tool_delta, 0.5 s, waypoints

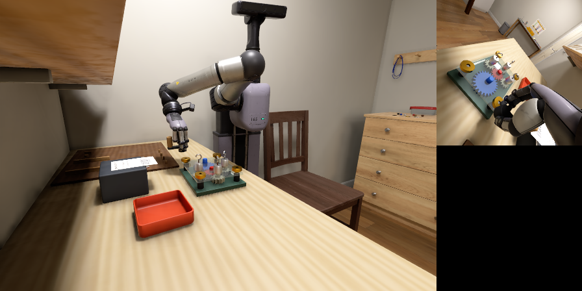R -123 174 654, -1 100 1, 42 1 -91, 16, tips 13 20 104, 21 49 106, 6 49 105, -8 36 47. Base. Camera 1043, 0 25 97, 100 0 0

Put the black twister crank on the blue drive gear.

R562553505500500467486t503518494i497487495m500494497r500500500 B500500500
